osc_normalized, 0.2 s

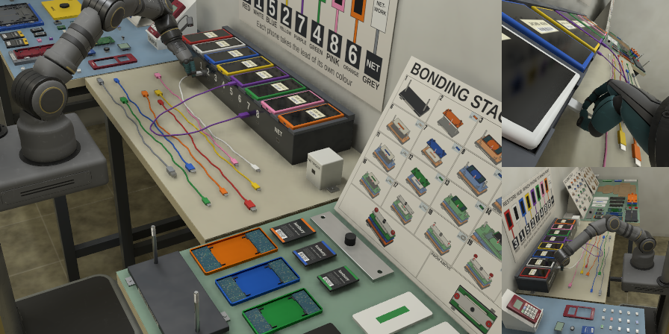R 524 172 30, 24 -3 -97, -9 -100 1, 0, tips 13 33 91, 16 45 92, 6 38 53. Base. Camera -147 -1418 802, 41 74 -54, 88 -47 2

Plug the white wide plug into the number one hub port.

[0.000, 0.000, 0.000, 0.000, 0.000, 0.000, 0.99, 0.000, 0.000, 0.000, 0.000, 0.000, 0.000, 0.000, 0.000, 0.000, 0.000, 0.000, 0.000]
